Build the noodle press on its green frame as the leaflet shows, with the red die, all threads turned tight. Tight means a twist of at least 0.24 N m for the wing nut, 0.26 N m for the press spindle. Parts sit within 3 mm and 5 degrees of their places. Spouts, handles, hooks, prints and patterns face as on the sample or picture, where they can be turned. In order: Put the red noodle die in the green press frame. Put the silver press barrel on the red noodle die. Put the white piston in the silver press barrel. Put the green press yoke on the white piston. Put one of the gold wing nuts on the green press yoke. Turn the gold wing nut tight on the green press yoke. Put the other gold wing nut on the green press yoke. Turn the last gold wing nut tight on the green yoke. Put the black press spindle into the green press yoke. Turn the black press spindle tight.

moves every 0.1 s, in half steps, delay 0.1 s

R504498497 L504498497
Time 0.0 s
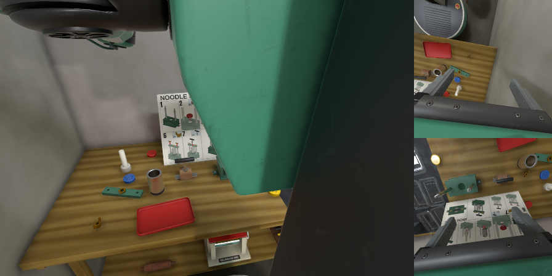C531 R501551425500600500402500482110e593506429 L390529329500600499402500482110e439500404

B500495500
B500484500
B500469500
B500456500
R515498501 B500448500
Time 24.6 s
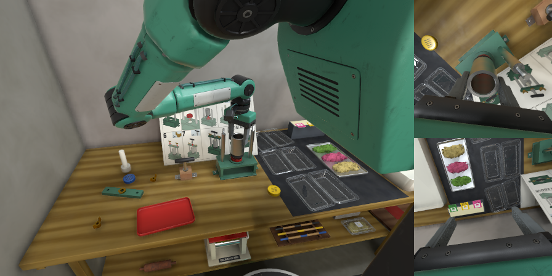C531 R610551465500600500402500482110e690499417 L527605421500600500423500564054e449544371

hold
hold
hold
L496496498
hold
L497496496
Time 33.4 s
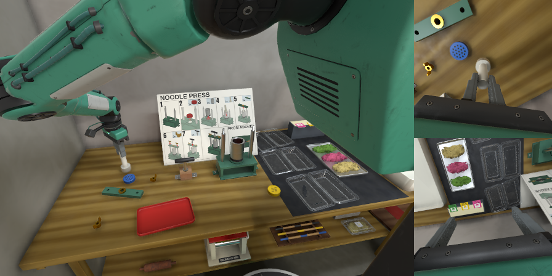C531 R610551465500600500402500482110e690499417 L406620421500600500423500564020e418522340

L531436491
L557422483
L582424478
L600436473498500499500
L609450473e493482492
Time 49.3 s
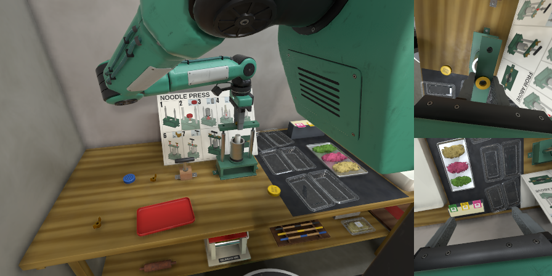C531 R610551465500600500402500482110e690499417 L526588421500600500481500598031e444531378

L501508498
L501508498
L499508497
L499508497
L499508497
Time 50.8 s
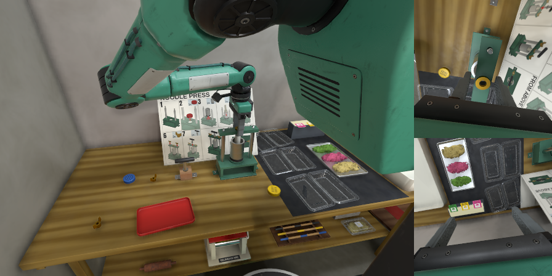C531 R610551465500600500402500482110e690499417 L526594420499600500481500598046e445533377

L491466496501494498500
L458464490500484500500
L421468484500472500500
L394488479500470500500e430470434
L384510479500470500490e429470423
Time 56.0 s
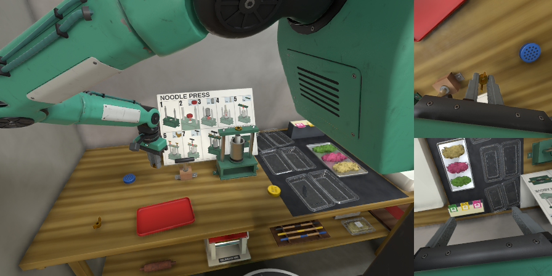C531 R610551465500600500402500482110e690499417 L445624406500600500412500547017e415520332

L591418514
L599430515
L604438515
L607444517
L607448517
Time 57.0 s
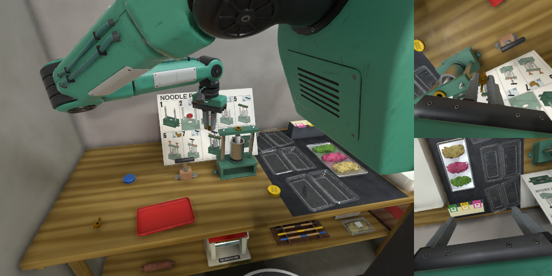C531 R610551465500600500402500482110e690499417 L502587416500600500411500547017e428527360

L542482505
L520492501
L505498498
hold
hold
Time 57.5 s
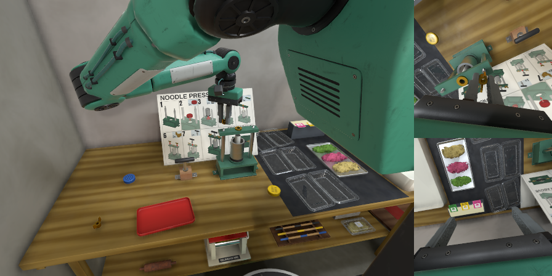C531 R610551465500600500402500482110e690499417 L512582418500600500411500547017e435530368

hold
hold
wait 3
L497506496
L495514496
L497518496
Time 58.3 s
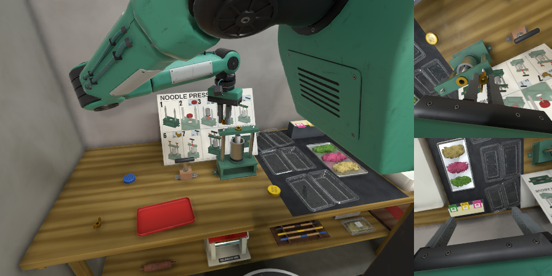C531 R610551465500600500402500482110e690499417 L512583418500600500412500547017e435530368

L499518497
L499514497
L499512497
L499510497
L499508497500508500500
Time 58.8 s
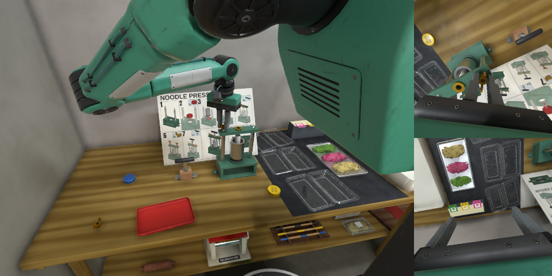C531 R610551465500600500402500482110e690499417 L512588418500600500412500547017e435532366

L497504496501548503500
L497504496501588503500
L497504496501604503500
L497504496501600503500
L497504496501564503500
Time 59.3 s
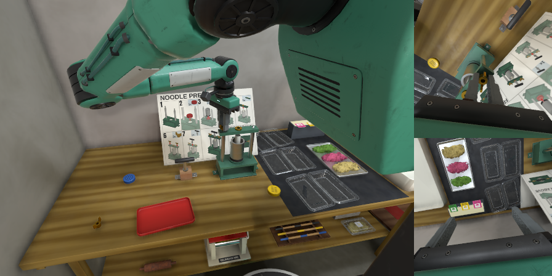C531 R610551465500600500402500482110e690499417 L512589418501600500441500581017e434528368

L497504496501522503500
hold
hold
L499498497500500500500
hold
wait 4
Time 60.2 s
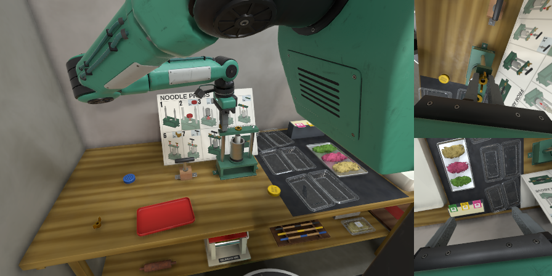C531 R610551465500600500402500482110e690499417 L512589418501600500475500597017e433526369

hold
hold
L499498497500500500530
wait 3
L499496497
L498490495502502501500
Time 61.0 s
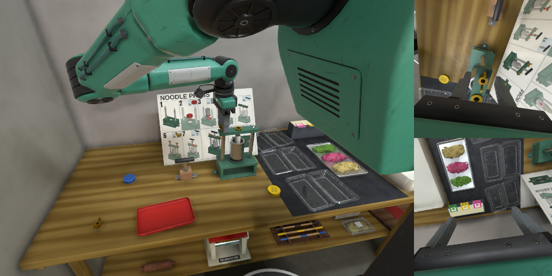C531 R610551465500600500402500482110e690499417 L512589418501600500475501597047e433526369

L498484490
L502488487
L511494487
L532498489500492500500
L549500486500482500500
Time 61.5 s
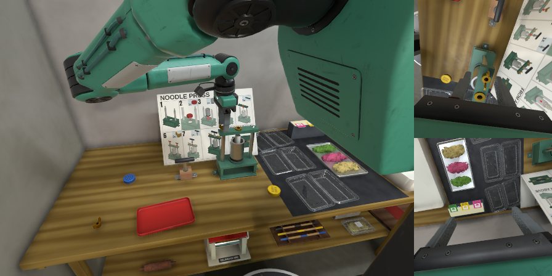C531 R610551465500600500402500482110e690499417 L512586416500600500476500597047e433525369

L538500472500478500500
L514500458500478500500
L484500456498480499500
L461500465498480499500
L452498490500478500500
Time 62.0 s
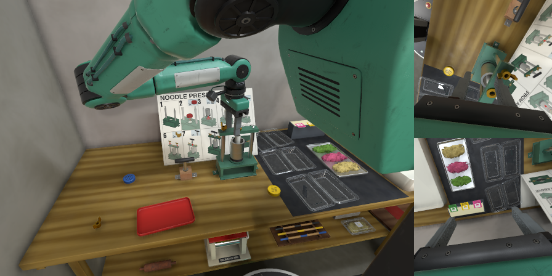C531 R610551465500600500402500482110e690499417 L518587408500600500458500591047e435530368

L457500515500478500500
L480500537500478500500
L506498547500480500500
L534498544500480500500
L551498532500478500500
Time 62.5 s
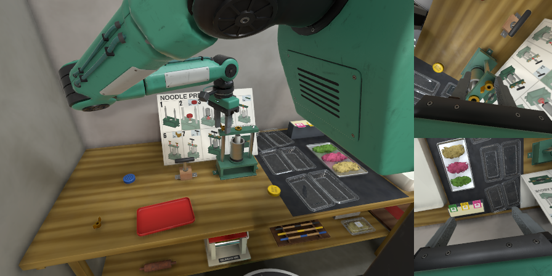C531 R610551465500600500402500482110e690499417 L510587412500600500442500581046e433529365

L553498506500478500500
L542498478501480498500
L518498460501480498500e503510495
L493500450500480500500
L471500459500480500500
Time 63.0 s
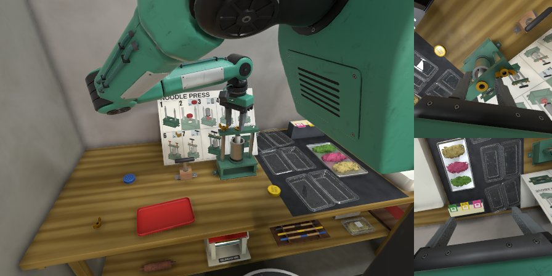C531 R610551465500600500402500482110e690499417 L522587414500600500425500566047e440534371

L458500477500478500500
L456500507500478500500
L471500532500480500500
L495498551500480500500
L517498555500478500500
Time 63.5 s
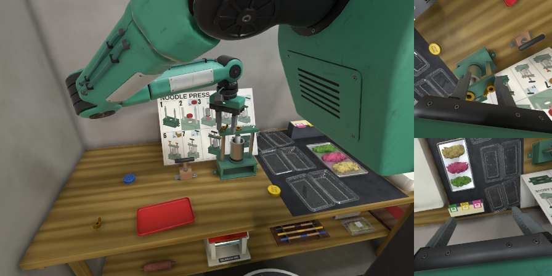C531 R610551465500600500402500482110e690499417 L513587412500600500413500550046e434533364

L538498541500478500500
L547498518500480500500
L541498489501480498500
L527498464501480498500
L505498449502480501500
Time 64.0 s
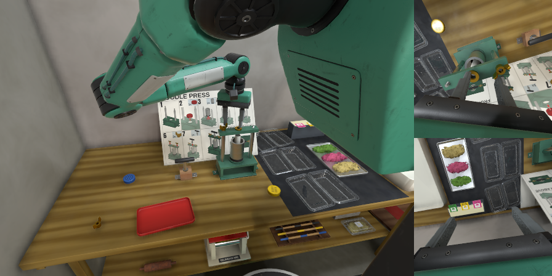C531 R610551465500600500402500482110e690499417 L522587420500600499405500531047e443537372

L483500449500478500500
L463500471500478500500e469492467
L456500499500480500500
L464500527500480500500
L478500549500478500500
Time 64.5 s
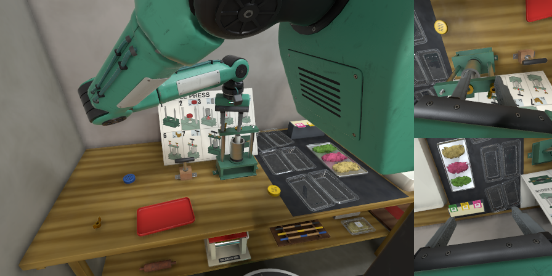C531 R610551465500600500402500482110e690499417 L517587412500600500401500511046e438538364

L501498556500478500500
L520498550501480498500
L537498525501480498500
L544498497500478500500
L535498470500478500500
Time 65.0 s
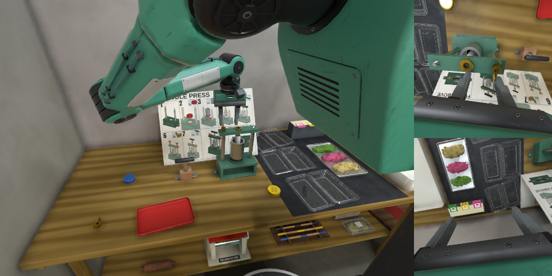C531 R610551465500600500402500482110e690499417 L518587424500600500400500491047e444539370

L518498453501480498500
L495498451501480498500
L472500462500478500500
L456500490500480500500e471490477
L454500517500480500500
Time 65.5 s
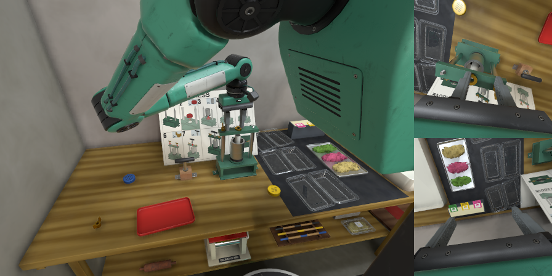C531 R610551465500600500402500482110e690499417 L521587415500600500405500470046e444543365

L464500542500478500500
L480500555500478500500
L507498550500480500500
L529496532500480500500
L542498505500480500500
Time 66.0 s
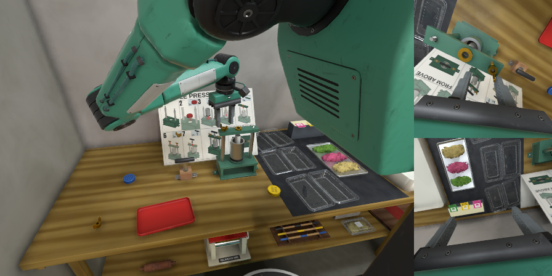C531 R610551465500600500402500482110e690499417 L514588425500600500413500452047e443542367

L544498479500478500500
L529498459500478500500
L513500451500482500500
L510500462501490498500
L507500477
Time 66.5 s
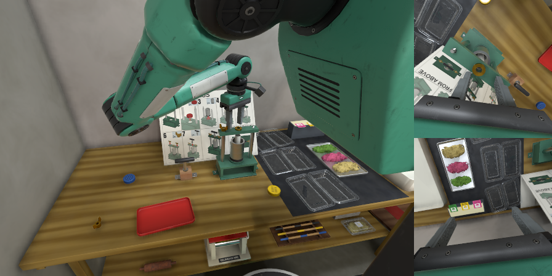C531 R610551465500600500402500482110e690499417 L522587421500600500423499436046e449547367

L489498477e486494488
L468500473e469488476
L456504481500500500500e465486472
L453508495
L460508514
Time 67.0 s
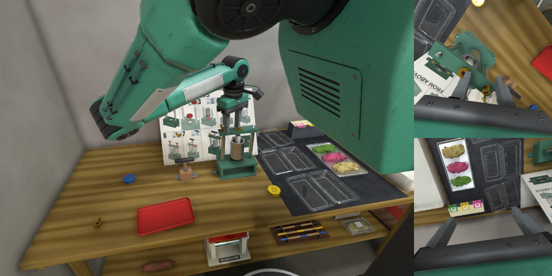C531 R610551465500600500402500482110e690499417 L518588414500600500425500434047e443546361

L474506525
L487502518
hold
hold
L500498496502500501460
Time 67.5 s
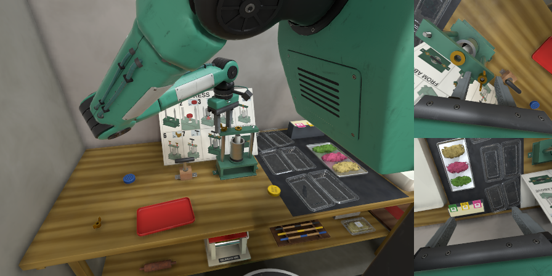C531 R610551465500600500402500482110e690499417 L512590418500600500425500434047e440544360

L499500497502500501460
L501500498500500500460
L501500498500500500479
hold
hold
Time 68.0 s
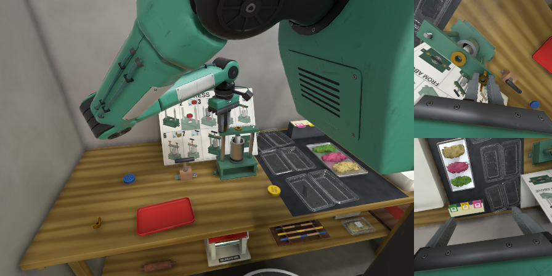C531 R610551465500600500402500482110e690499417 L512590418500600501425500434017e441544360

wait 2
L497500496499546502500
L497500496499592502500
L497500496501608503500
L497500496501610503500
L497500496501610503500
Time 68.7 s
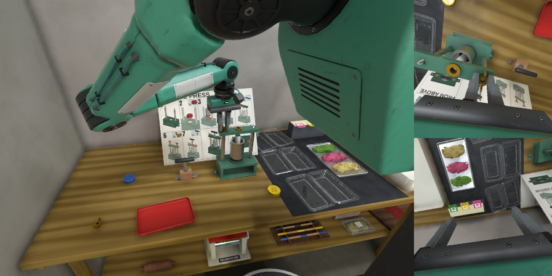C531 R610551465500600500402500482110e690499417 L512590418501600500401501483017e438540362

L497500496503610504500e489462523
L497500496503612504500
L497500496502610505500
L497500496502610505500
L497500496503610504500
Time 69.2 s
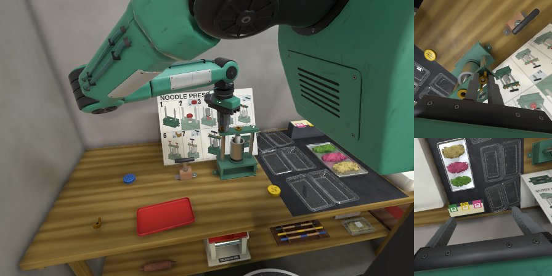C531 R610551465500600500402500482110e690499417 L512590418501600500428501570017e435530367

L499500497501610503500
L502500496501610503500
L502500496501610503500
L500500496502606501500e497468516
L500500496502584501500
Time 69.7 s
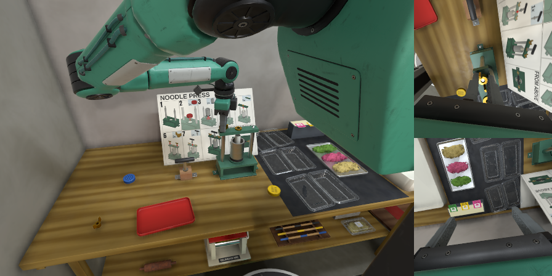C531 R610551465500600500402500482110e690499417 L512590418500600500533500595016e433523371

L499498497500496500500
hold
hold
hold
hold
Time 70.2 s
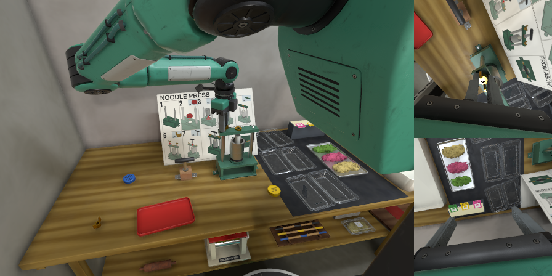C531 R610551465500600500402500482110e690499417 L512590418500600500549500587016e433521372

L499498497500498500530
hold
hold
hold
hold
L501488498
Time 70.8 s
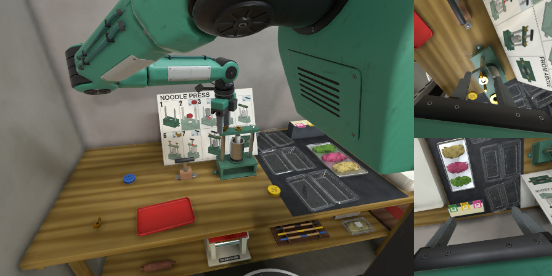C531 R610551465500600500402500482110e690499417 L512590418500600500548500588046e433521372

L499470497500498500500
L478458485500484500500
L450456466501464498500
L424472451501452498500
L405492440500450500490
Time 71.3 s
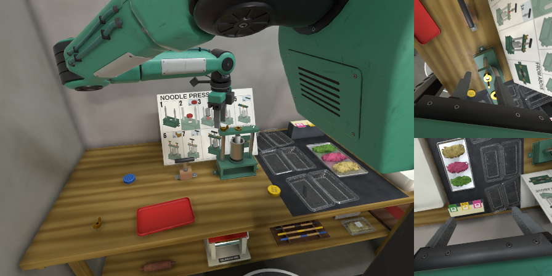C531 R610551465500600500402500482110e690499417 L506582415500600500535500594046e428517367

L398508435500452500500
L400518435498454499500
L401524438498456499500
L401528438500458500500
L402530436500460500500
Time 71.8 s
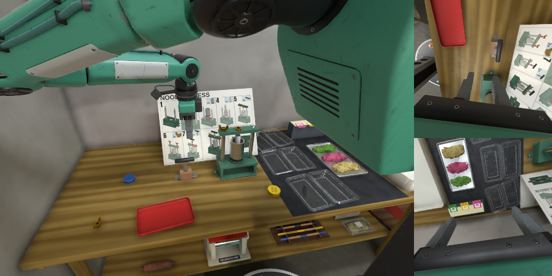C531 R610551465500600500402500482110e690499417 L479584398500600500490500599036e412509337

L402530436500460500500
L401530438500460500500
L401530438500460500500
L403532439500460500500
L405534440498460499500
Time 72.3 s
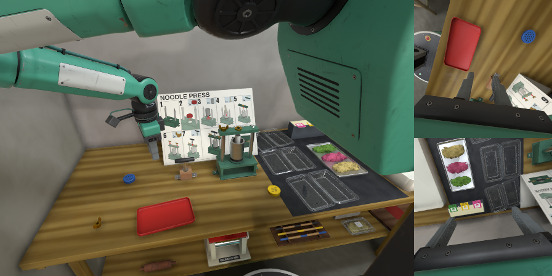C531 R610551465500600500402500482110e690499417 L451593380500600500452500588036e408494311

L406538438498458499500
L409542440500458500500
L414548444500456500500
L416556448500454500500
L426564455500456500500
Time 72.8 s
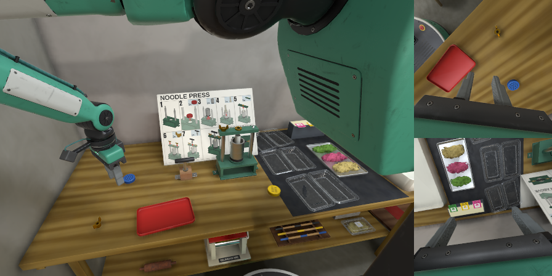C531 R610551465500600500402500482110e689499417 L427603365500600500424500565036e408484300

L436574458500456500500
L451580467500456500500
L467584477500460500500
L482570487500470500500
L493548492500480500500
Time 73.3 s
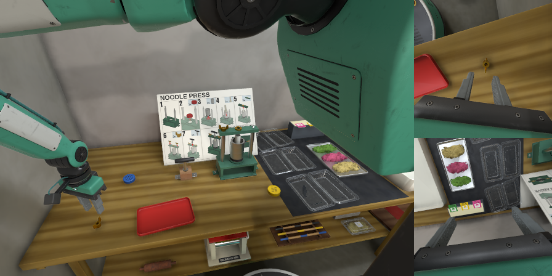C531 R610551465500600500402500482110e689499417 L408626353500600500403500524036e408492304

L499522497500490500500e500518518
L503506499
hold
hold
hold
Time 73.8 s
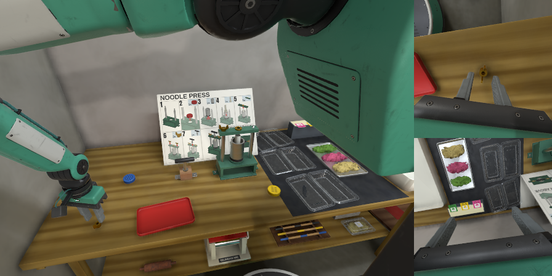C531 R610551465500600500402500482110e689499417 L407633352501600500401501514036e408497308

hold
L504496497
hold
L503496499
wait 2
L501512498
L501524498502502501500
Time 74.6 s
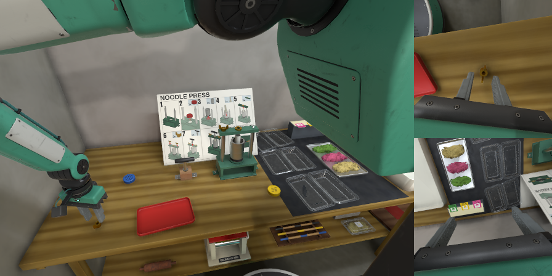C531 R610551465500600500402500482110e689499417 L407633352501600500401501514036e408497308

L502530496
L501526498
L502516501
L503506499
L502502496499500502500
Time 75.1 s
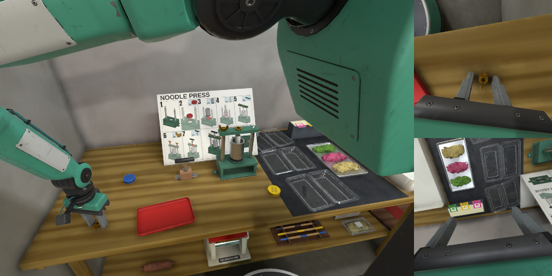C531 R610551465500600500402500482110e689499417 L407640352501600501401500515036e409502311

hold
hold
L501496498500500500464
hold
hold
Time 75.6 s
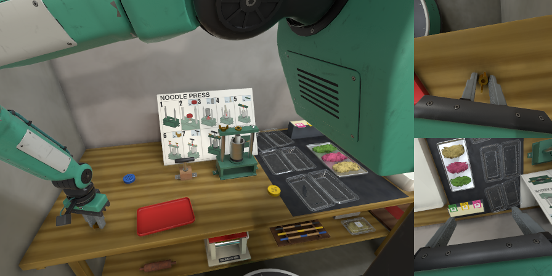C531 R610551465500600500402500482110e689499417 L407640352500600500401500515017e409502311

hold
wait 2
L503478499500496500500
L506454501500492500500
L517422506500482500500
L531398513500472500500
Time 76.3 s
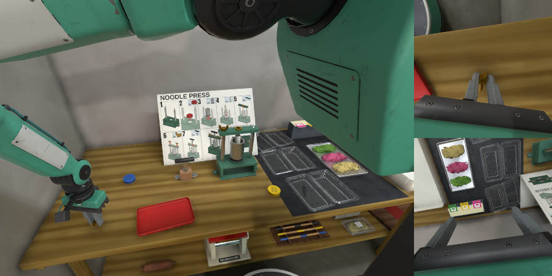C531 R610551465500600500402500482110e689499417 L408636352500600500401500512017e408499309

L553390524501466498500
L573398533499464497500
L588412543498464499500
L598426550498464499500
L606440552501466498500
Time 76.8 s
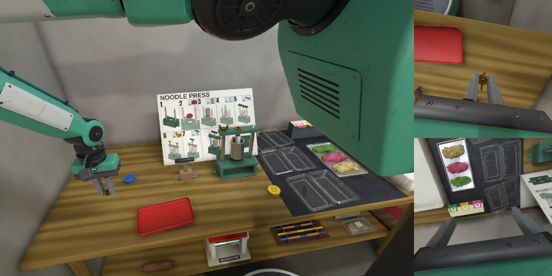C531 R610551465500600500402500482110e689499417 L423609361500600500402500481017e408485300

L611448555501468498500
L613456556499468497500
L613462556499470497500
L613466556500470500500e504560578
L615466556500470500500e509560591
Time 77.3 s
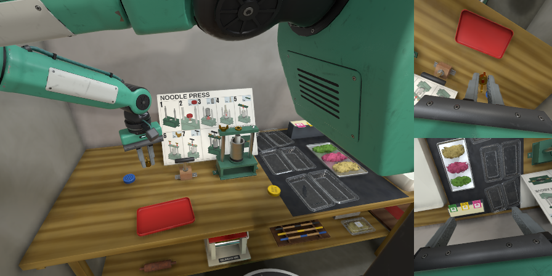C531 R610551465500600500402500482110e689499417 L453595377500600500413500451017e408495310

L614464558501470498500
L616466555501470498500
L616466555500470500500
L615466556498470499500
L613466556499470497500e558554618
